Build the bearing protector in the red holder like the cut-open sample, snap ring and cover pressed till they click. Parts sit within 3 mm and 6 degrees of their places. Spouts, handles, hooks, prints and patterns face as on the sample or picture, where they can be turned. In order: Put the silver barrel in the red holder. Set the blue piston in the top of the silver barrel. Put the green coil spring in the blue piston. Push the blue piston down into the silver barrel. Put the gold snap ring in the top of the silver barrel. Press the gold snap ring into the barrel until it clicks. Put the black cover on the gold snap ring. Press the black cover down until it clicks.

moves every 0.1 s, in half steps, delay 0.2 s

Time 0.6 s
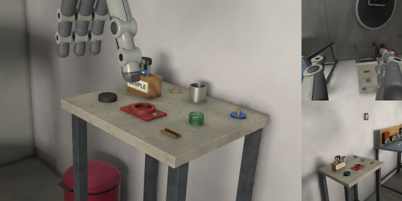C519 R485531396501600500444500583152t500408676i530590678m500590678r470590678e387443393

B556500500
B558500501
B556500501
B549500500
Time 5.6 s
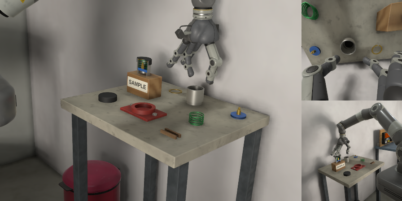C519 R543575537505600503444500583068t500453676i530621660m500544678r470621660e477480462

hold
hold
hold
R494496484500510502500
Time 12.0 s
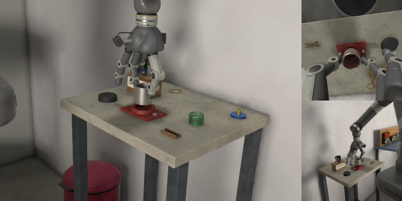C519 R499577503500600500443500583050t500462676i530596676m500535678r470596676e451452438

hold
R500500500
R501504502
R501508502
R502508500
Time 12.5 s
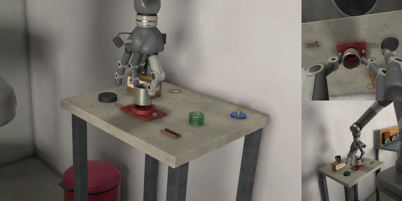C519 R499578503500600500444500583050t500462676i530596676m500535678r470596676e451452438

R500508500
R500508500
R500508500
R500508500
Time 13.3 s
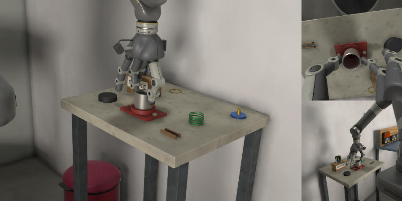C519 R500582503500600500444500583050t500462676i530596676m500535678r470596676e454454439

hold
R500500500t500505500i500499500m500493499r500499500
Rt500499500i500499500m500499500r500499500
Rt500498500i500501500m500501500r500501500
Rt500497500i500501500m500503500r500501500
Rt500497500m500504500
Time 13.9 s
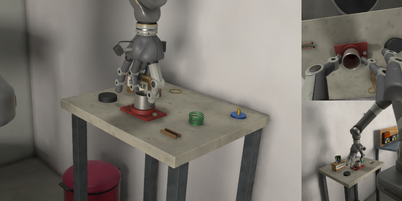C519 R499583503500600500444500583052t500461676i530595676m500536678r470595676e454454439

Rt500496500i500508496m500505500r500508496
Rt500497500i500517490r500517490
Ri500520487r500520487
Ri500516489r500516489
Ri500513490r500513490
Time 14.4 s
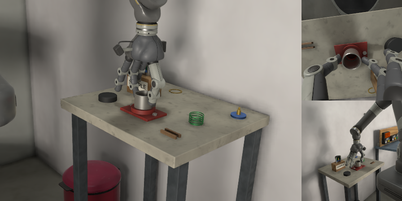C519 R500583503500600500444500583060t500457676i530604672m500541678r470604672e454454439

R502488499
R506466500i500505496r500505496
R527454501500502500500i500503498r500503498
R558454500500504500500
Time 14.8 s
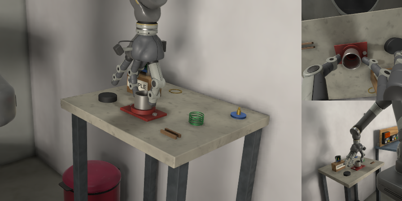C519 R500582503500600500444500583062t500456676i530622659m500541678r470622659e454454439

R586466502
R603480502500502500500e556540500
R609492501500504500500i500501499r500501499
R611498502500504500500
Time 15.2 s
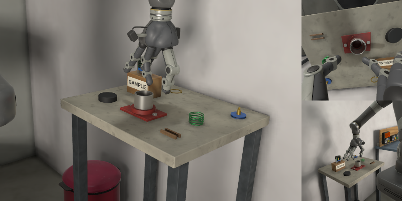C519 R512572503500600500445500583062t500456676i530624658m500541678r470624658e455455438

R609500501498504500500i500502498r500502498
R609500503499504498500
R609504501
R609508501500502498500
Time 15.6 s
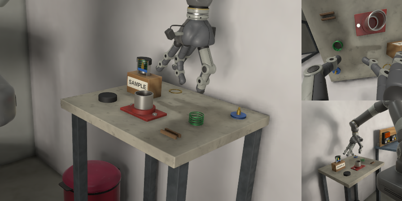C519 R536571504499600500447499585062t500456676i530623659m500541678r470623659e469467441

R605516502500504498500
R594530504
R569538503501502496500
R537540501
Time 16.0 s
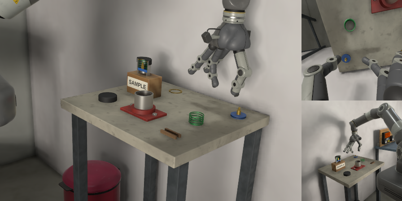C519 R560573504499600500450499586062t500456676i530623659m500541678r470623659e481483449

R515528500499502498500
R504512501
R501502502500500498500
hold
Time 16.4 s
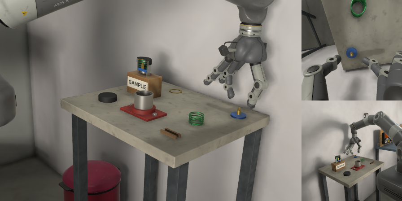C519 R570581504499600500451500587062t500456676i530623659m500541678r470623659e487495455

hold
hold
R498510500t500504500i500502498m500496500r500502498
R497520497t500512500m500488500
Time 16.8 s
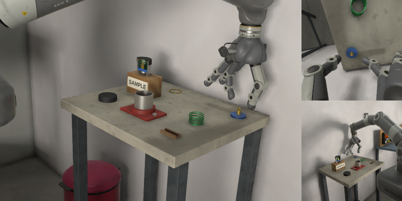C519 R570581504500600500451500587062t500456676i530623659m500541678r470623659e487495454

R498528500t500512500m500488500
R500528500t500512500m500488500
R500524500t500512500m500488500
R500518500m500493500e506512493
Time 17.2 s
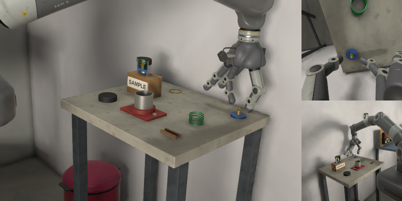C519 R570585504500600500451500587045t500464676i530622659m500532678r470622659e487496454

Rt500504499i500502498m500495499r500502498
Rt500503500i500503497m500497500r500503497
Ri500503497m500497499r500503497
R498500500t500505499i500501499m500493498r500501499
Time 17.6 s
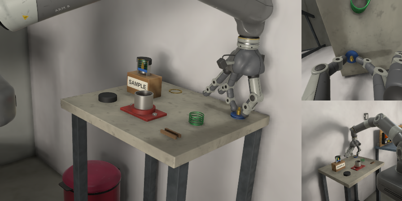C519 R570589504500600500451500587025t500475676i530622660m500523678r470622660e488498453

Rt500501500i500503497m500499500r500503497
Rt500503499i500503498m500496499r500503498
Rt500503500i500504496m500499501r500504496
Rt500504500m500498501r500504496
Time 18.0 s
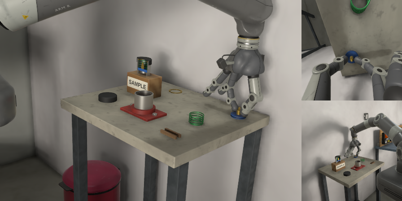C519 R570589504500600500451500587017t500478675i530620661m500518677r470620661e488498453

Rm500498501
Rt500504501m500496501
Rm500496500
Rt500504500m500495500
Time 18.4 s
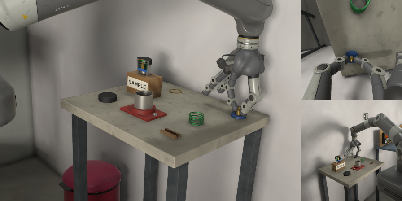C519 R570589504500600500451500587012t500481675i530624657m500516678r470624657e488498453

Rt500502499i500499501m500496498r500499501
Rt500504498i500495505m500492497r500494505
Ri500493506r500493506
Rt500506498i500492506m500491497r500492506
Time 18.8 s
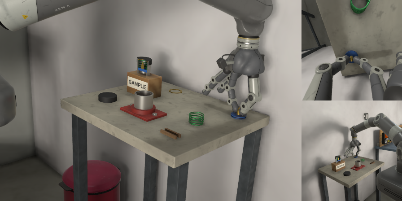C519 R570589504500600500451500587008t500482676i530624657m500514678r470624657e488497453

Ri500492506m500492497r500492506
Ri500492506r500492506
Rt500505498i500492505r500492505
R500496500i500492505r500492505
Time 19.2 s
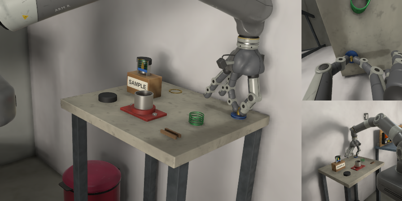C519 R570589504500600500451500587007t500483676i530615665m500513678r470615665e488498453

R500478500i500493504r500492505
R498458500i500493504r500493504
R485440500500498500500i500494503r500494503
R469432500
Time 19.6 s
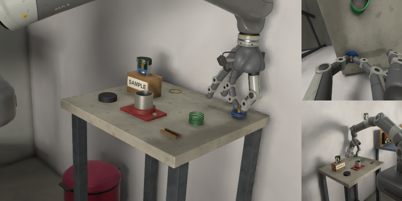C519 R570586504500600500451500587007t500483676i530605671m500513678r470605671e488497453

R449436499500498500500
R431448497500496500500
R414466498
R403478498500498502500
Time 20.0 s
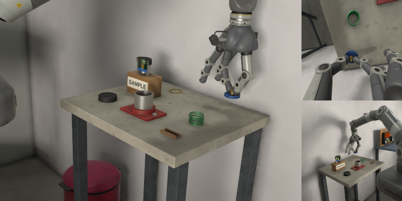C519 R561572504501600500449500586007t500483676i530600673m500513678r470600673e482485450

R399488499500496502500e451440467
R399496499
R400500497500498502500
R399498499500498502500
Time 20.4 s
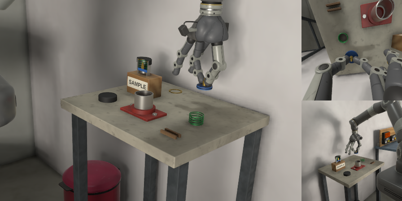C519 R540568504501600500447501585007t500483676i530600673m500513678r470600673e471469442

R399500501501496502500
R399502499
R403504498500498502500
R414508498500496502500
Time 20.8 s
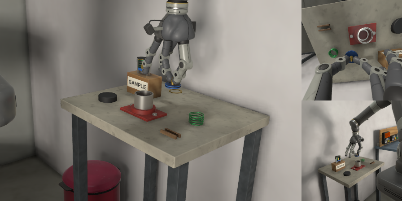C519 R520568503501600500445500584007t500483676i530600673m500513678r470600673e458457438

R438514499e477484494
R465516499
R485510500
R496502501
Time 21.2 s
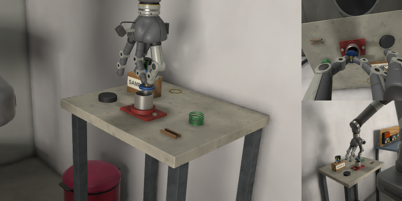C519 R500571503501600500444500583007t500483676i530600673m500513678r470600673e447450437

hold
hold
hold
hold
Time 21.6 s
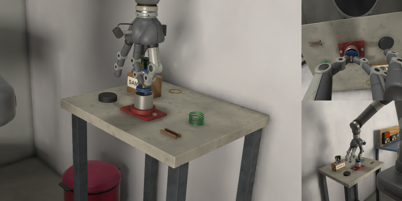C519 R499571503500600500444500583007t500483676i530600673m500513678r470600673e447450437

R502502500
R502508500
R502510500
R500510500
R500510500
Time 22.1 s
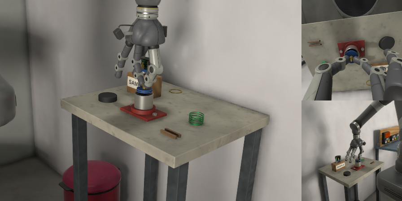C519 R500573503500600500444500583007t500483676i530600673m500513678r470600673e448450437

R500510500
R500510500
R500512500
R500514500
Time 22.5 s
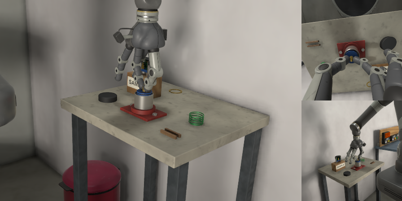C519 R500575503500600500444500583007t500483676i530600673m500513678r470600673e449451438

R500518500
R500518500
hold
hold
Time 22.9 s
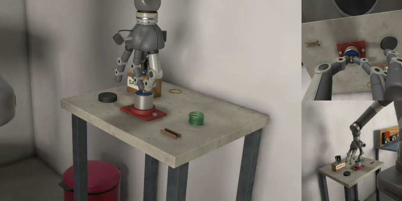C519 R499576503500600500444500583007t500483675i530600673m500513678r470600673e450451438

hold
R502500500
hold
hold
R500502500
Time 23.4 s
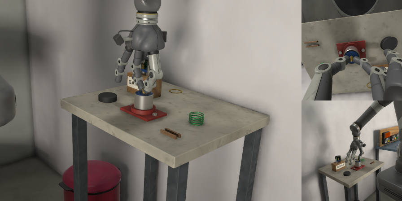C519 R500576503500600500444500583007t500483675i530600673m500514678r470600673e450452438

hold
R500500500
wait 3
Rt500504499m500494498
Rt500502499m500498499
Rt500499500m500501500
Rt500498500m500502500
Rt500497500m500503500
Rt500497500
hold
Rt500500499
Rt500501500
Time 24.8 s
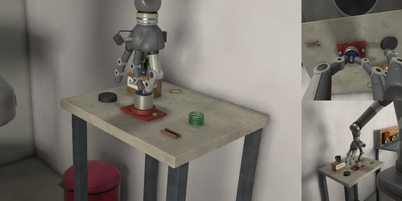C519 R500576503500600500444500583014t500479676i530600673m500517678r470600673e450452438

hold
R500498498
R500492498
R500486500t500499500i500510494m500502500r500510494
R500490500i500515491r500514492
R500496500i500516490r500515491
Ri500513491r500512492
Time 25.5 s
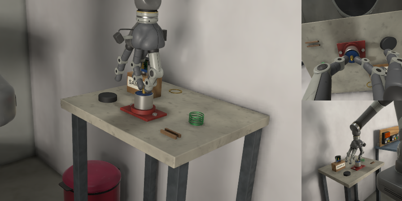C519 R500574503500600500444500583014t500480676i530602673m500518678r470602672e449451438

Ri500510492r500511492
R500498500t500496500i500507494m500503500
R507486498500502500500t500488500m500512500r500505496
R516472494500506500500t500482500i500502498m500518500
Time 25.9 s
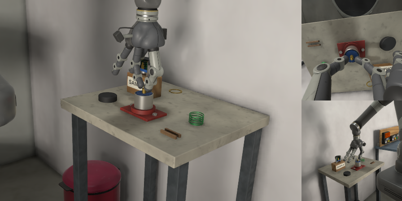C519 R499574503500600500444500583016t500479676i530620661m500519678r470620661e449451438

R541474484500510500500
R569484472500512500500t500490500
R588494465500512502500
R592500462500512500500
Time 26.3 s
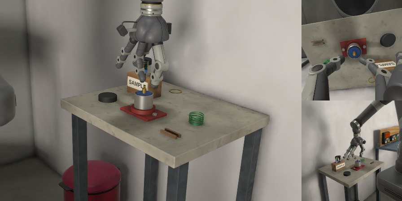C519 R504569501500600500447500585046t500465676i530624657m500534678r470625657e448450437

R592510464498514500500
R588520465498514500500
R573538471500512498500
R553552479500512498500
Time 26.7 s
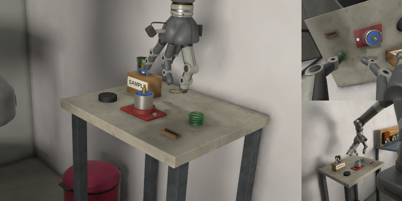C519 R524569493499600500456500590053t500461676i530624657m500537678r470625657e458457435

R530550489500510498500
R511540499500508498500e519520497
R500520500499506498500e509510496
R498506500e500500498
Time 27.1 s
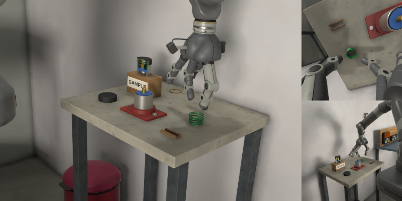C519 R537579488499600500465499594054t500460676i530624657m500537678r470625657e467465434

Re498498500
hold
hold
hold
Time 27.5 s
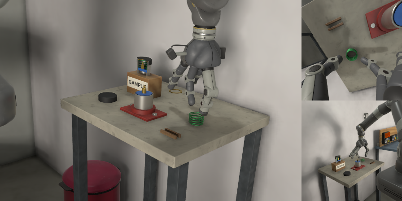C519 R537582488500600500467500594054t500460676i530624657m500537678r470625657e469467434

R500510500
R500520500
R500526500
R498528500
R498522500
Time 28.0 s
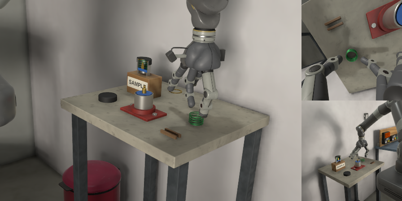C519 R537584488500600500467500594054t500460676i530624657m500537678r470625657e470467434

R500514500
R500506500
hold
R500500500
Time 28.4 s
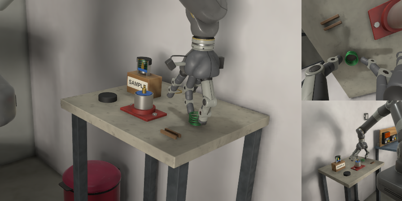C519 R537589488500600500467500594054t500460676i530624657m500537678r470625657e471469434

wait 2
Rt500505500m500495500
hold
Rt500505500m500495500
Rt500505500m500495500
Rt500505500m500495500
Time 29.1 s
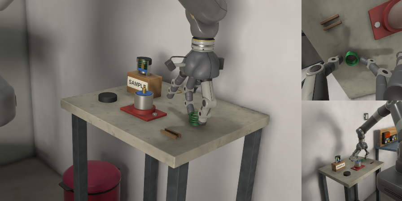C519 R537589488500600500467500594048t500463676i530624657m500534678r470625657e471469434

Rt500505500m500495500
Rt500501500m500499500
Rt500503499i500498502m500495498r500499501
Rt500505498i500495505m500490497r500494505
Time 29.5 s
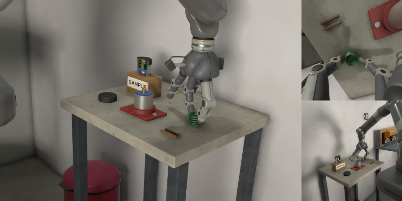C519 R537589488500600500467500594039t500468676i530624657m500530678r470625657e471469434

Ri500493506r500490508
Rt500506499i500492506
Ri500492506r500492506
Ri500492506r500492505
